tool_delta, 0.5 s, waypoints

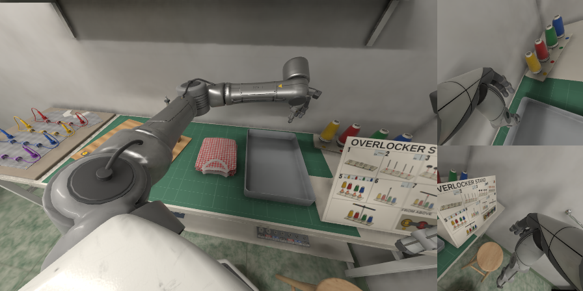R 308 226 45, 0 100 0, 99 0 -10, 104, tips 9 -10 133, 25 112 135, 7 113 135, -11 113 131. L 343 370 557, 1 100 -1, -75 0 -66, 50, tips 13 -18 134, 26 -84 136, 6 -84 135, -11 -43 71. Base. Camera 547, 0 70 71, 100 0 0

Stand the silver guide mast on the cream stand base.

R500499500500500500500i500500500m500500500r500500500 L499501500500500500500t500500500i500501500r500500500 B420497653
